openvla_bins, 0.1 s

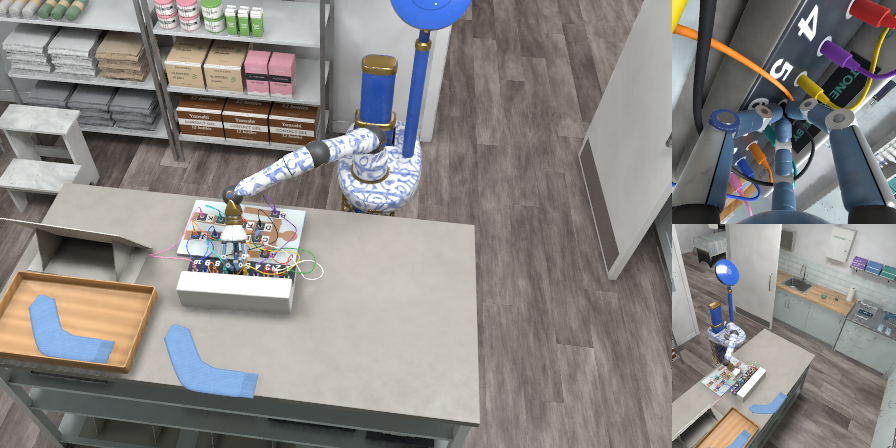R -354 151 2129, 3 100 4, 3 4 -100, 7, tips 0 -11 145, 11 4 145, -10 5 145. Base. Camera 1796, 1 -65 -76

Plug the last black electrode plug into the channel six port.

128 124 126 128 128 128 37 128 126 128 129 129 128 126 129 128 128 128 128
